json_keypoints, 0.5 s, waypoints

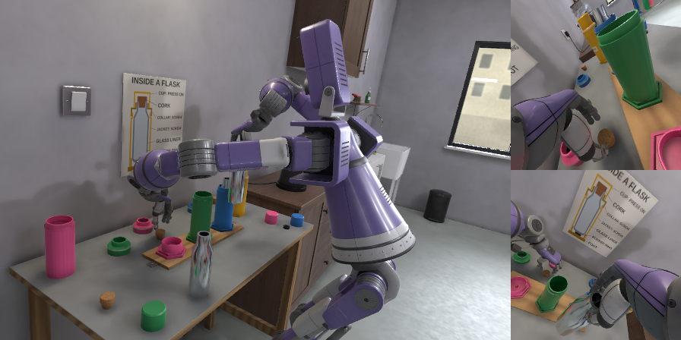R 353 108 332, 0 0 -100, 99 -16 0, 28, tips 15 24 124, 24 67 126, 6 68 125, -10 42 56. L 548 265 64, 0 0 -100, -26 97 0, 47, tips 15 -16 124, 24 -77 125, 7 -78 125, -10 -40 66. Base. Camera -246 1052 571, 47 -85 -24, -85 -51 13
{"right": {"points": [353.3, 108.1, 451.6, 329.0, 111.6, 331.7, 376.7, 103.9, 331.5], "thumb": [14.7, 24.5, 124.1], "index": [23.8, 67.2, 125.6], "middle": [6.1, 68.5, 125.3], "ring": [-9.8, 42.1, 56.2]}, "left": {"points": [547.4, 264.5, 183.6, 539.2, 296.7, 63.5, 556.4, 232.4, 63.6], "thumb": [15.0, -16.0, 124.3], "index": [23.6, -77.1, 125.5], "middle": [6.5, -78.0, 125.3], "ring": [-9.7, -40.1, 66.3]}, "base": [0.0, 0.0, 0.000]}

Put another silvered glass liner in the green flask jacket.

{"right": {"points": [422.2, 167.1, 501.6, 405.2, 167.1, 381.6, 439.2, 166.9, 381.6], "thumb": [16.2, 41.2, 120.3], "index": [22.5, 58.7, 123.4], "middle": [5.6, 59.9, 122.4], "ring": [-9.8, 43.0, 55.3]}, "left": {"points": [547.0, 263.2, 183.8, 539.2, 295.9, 63.8, 555.7, 231.2, 63.7], "thumb": [15.0, -16.4, 124.7], "index": [22.8, -77.6, 125.5], "middle": [6.5, -78.4, 125.5], "ring": [-9.8, -40.9, 65.8]}, "base": [-0.3, 0.0, 0.000]}
